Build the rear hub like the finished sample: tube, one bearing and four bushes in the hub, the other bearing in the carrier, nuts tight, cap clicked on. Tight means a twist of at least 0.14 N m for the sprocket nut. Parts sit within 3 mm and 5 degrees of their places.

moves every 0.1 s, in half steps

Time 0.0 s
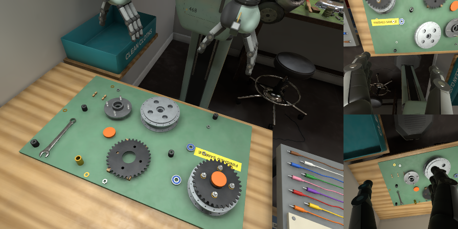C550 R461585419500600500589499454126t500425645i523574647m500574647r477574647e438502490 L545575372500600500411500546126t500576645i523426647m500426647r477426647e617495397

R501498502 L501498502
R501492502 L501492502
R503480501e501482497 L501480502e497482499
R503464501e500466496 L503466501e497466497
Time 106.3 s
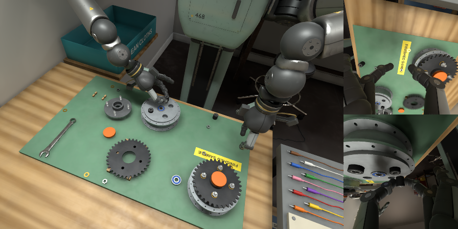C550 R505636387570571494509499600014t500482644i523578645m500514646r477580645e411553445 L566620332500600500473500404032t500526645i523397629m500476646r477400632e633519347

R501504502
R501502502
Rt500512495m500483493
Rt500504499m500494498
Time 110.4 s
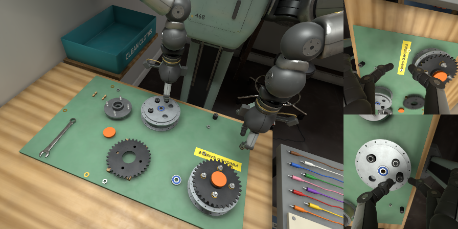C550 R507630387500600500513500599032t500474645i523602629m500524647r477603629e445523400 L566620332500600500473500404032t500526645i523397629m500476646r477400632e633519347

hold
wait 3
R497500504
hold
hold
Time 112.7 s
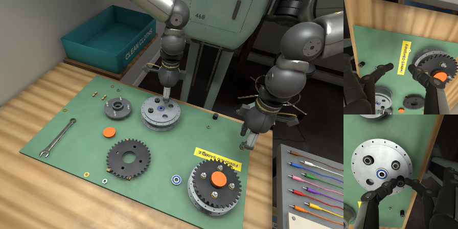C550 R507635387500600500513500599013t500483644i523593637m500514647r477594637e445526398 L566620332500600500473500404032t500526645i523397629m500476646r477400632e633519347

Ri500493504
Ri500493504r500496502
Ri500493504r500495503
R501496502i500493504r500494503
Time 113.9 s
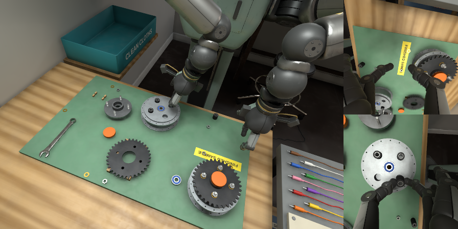C550 R513632380472595516527491596013t500483644i523578645m500514647r477579645e476519386 L567620332500600500473500404032t500526645i523397629m500476646r477400632e633519347

R495510503
hold
hold
hold
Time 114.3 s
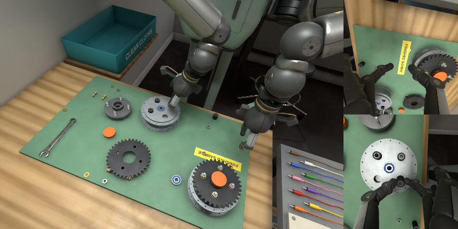C550 R512633380472595516528492596013t500483644i523578645m500514647r477579645e477520385 L566620332500600500473500404032t500526645i523397629m500476646r477400632e633519347

hold
hold
hold
hold
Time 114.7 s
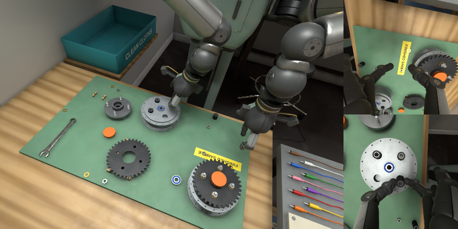C550 R512633380472595516527492596013t500483644i523578645m500514647r477579645e477520385 L566620332500600500473500404032t500526645i523397629m500476646r477400632e633519347

hold
hold
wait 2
R501502502502500499500
R501504502502502499500
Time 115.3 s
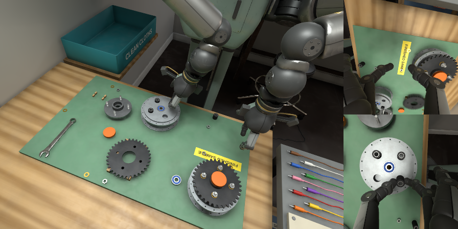C550 R513633380472594517528491596013t500483644i523578645m500514647r477579645e477521385 L566620332500600500473500404032t500526645i523397629m500476646r477400632e633519347

R501506502502502499500
R501506502
R501506502
R501504502
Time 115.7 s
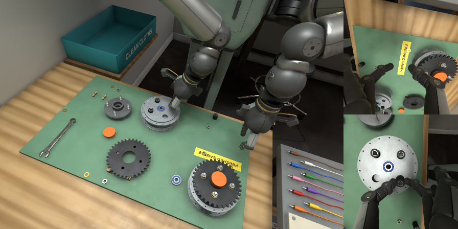C550 R513635379472594518528490595013t500483644i523578645m500514647r477579645e478522384 L566620332500600500473500404032t500526645i523397629m500476646r477400632e633519347

R501502502
R503502501499500498500
R501502502497500493500
R499500503493500486500
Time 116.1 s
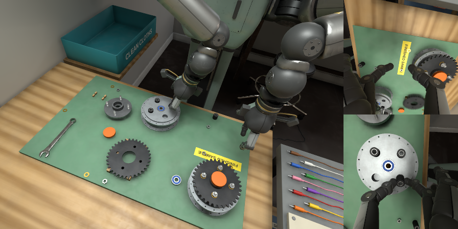C550 R513635379475596516528491596013t500483644i523578645m500514647r477579645e476522384 L566620332500600500473500404032t500526645i523397629m500476646r477400632e633519347

R495500504490500478500
R492500506486500471500
R490502507484500468500
R492502506485500465500
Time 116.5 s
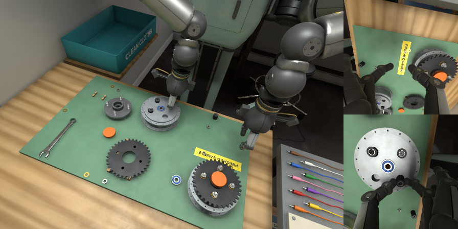C550 R512636380496600506526495596013t500483644i523578645m500514647r477579645e459523391 L566620332500600500473500404032t500526645i523397629m500476646r477400632e633519347

R494502505489500472500
R494502505491500482500
R499502503497500495500
R503500501503500505500
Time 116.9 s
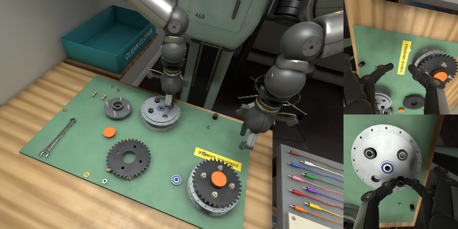C550 R511636380506600502526497597013t500483644i523578645m500514647r477579645e447526397 L566620332500600500473500404032t500526645i523397629m500476646r477400632e633519347

R503500501504500509500
R501500502504500509500
R501500502503500505500
hold
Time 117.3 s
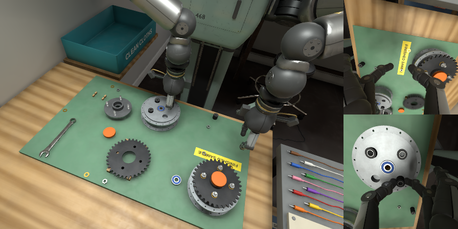C550 R511636380501600504526496596013t500483644i523578645m500514647r477579645e451525394 L566620332500600500473500404032t500526645i523397629m500476646r477400632e633519347

hold
hold
hold
Rt500510497m500484494
R499498503t500500501m500499500
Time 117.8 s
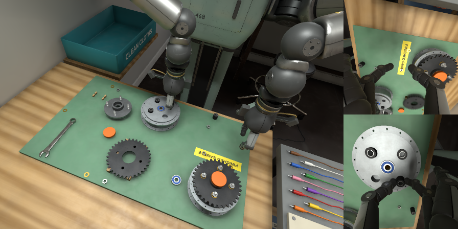C550 R511636380501600504526496596014t500483645i523578645m500515647r477579645e452525394 L566620332500600500473500404032t500526645i523397629m500476646r477400632e633519347

Rt500499500m500501500
hold
Rt500499499m500500499
Rm500500499
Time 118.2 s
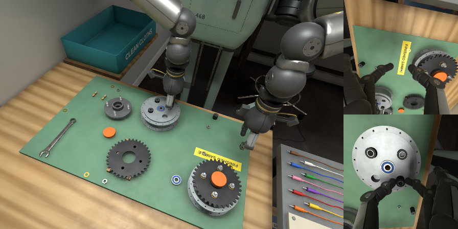C550 R511636380501600504526496596018t500481645i523578645m500517647r477579645e452525394 L566620332500600500473500404032t500526645i523397629m500476646r477400632e633519347

Rt500495499i500502499m500504499r500502499
Rt500493500i500513493m500508499r500512494
Ri500517490m500506500r500514492
Rt500498500i500517489r500514492
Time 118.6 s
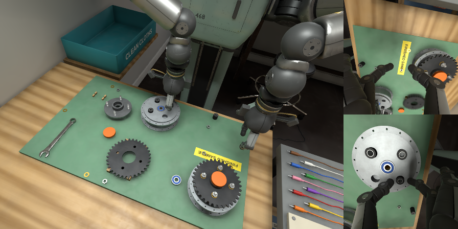C550 R511636380501600504526496596030t500475644i523591638m500523646r477590639e452525394 L566620332500600500473500404032t500526645i523397629m500476646r477400632e633519347

Ri500511492r500513491
Rt500501500i500508494r500510492
R501498502i500505496
R501492502498500501500i500503497r500503497
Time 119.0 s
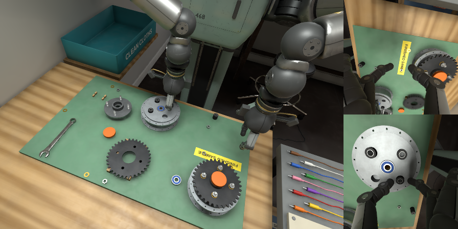C550 R512636380501600504526496596030t500476644i523601630m500523647r477599632e452525394 L566620332500600500473500404032t500526645i523397629m500476646r477400632e633519347

R499482503r500504496e502482508
R500468504496500500500r500503498
R500460504494500501500
R499464503r500503497
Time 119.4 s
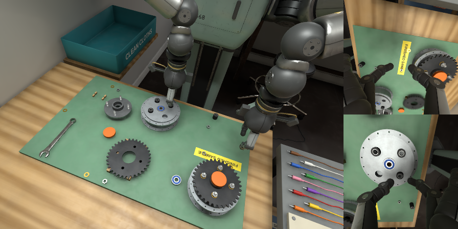C550 R512629380500600501526499597029t500476644i523602629m500523647r477601631e451520397 L566620332500600500473500404032t500526645i523397629m500476646r477400632e633519347

R498476501498500501500
R499490503
hold
hold
hold
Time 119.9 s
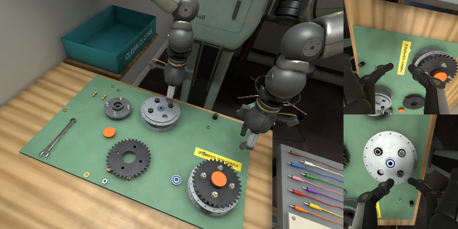C550 R511627380500600501526499597029t500476644i523602629m500523647r477603629e451518398 L566620332500600500473500404032t500526645i523397629m500476646r477400632e633519347

R501494502e500494500 L499494503e496496497
R501482502e500482500 L499480503e496484497
R499466503e498468501 L499464503e497468499
R499452503e497458504 L501452502e498458501
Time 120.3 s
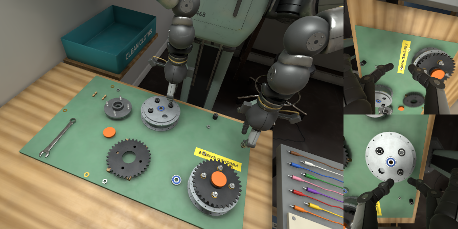C550 R511623380500600501526499597029t500476644i523602629m500523647r477603629e451514399 L566616332500600500473500404032t500526645i523397629m500476646r477400632e633515347

R499448503e497456504 L502450504e498456501
R499454503e498460501 L500454504e497460499
R499460503e497462499 L499458503e496462497
R501462502e499464498 L498462501e496462495
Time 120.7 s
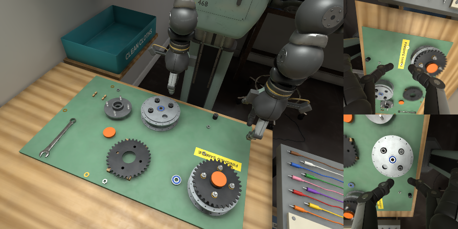C550 R511613380500600501526500597029t500476644i523602629m500523647r477603629e451504399 L566606332500600500473500404032t500526645i523397629m500476646r477400632e633506348

R501472502e501470493 L499472503e495466494
Re501486493
hold
hold
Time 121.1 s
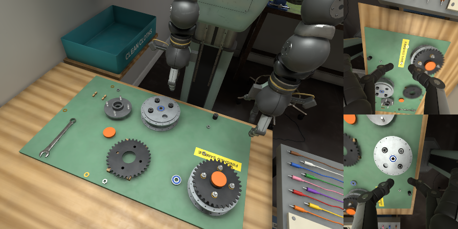C550 R512610380500600501526499597029t500476644i523602629m500523647r477603629e451500398 L566603332500600500473500404032t500526645i523397629m500476646r477400632e633502347

R499496503
hold
R497498504 L500498504500502500500
R484500503 L499504512500508500500
